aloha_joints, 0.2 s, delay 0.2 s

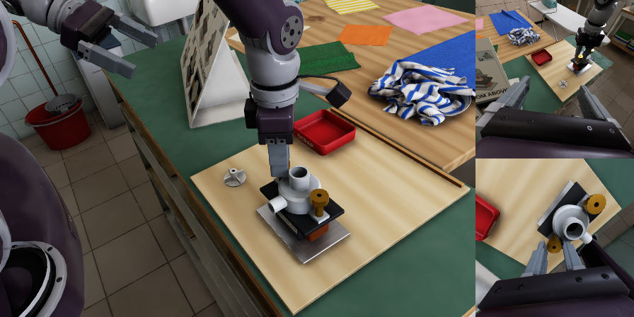R joints -1 32 10 104 0 34 -131, 457 -178 1006, 0 0 -100, -74 -67 0, 32. L joints 15 -5 24 136 97 49 25, 389 103 1147, 54 -63 -56, -80 -60 -8, 94. Torso joints 782. Base. Camera 166 -499 1393, 42 64 -65, 76 -63 -14
[0.260, -0.092, 0.415, 2.380, 1.684, 0.858, 0.429, 1.00, -0.026, 0.557, 0.175, 1.813, 0.002, 0.600, -2.281, 0.34, 0.782, 0.000, 0.000, 0.000]

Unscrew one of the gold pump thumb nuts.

[0.260, -0.091, 0.415, 2.380, 1.684, 0.858, 0.429, 1.00, -0.023, 0.551, 0.188, 1.802, 0.008, 0.602, -1.374, 0.34, 0.782, 0.000, 0.000, 0.000]
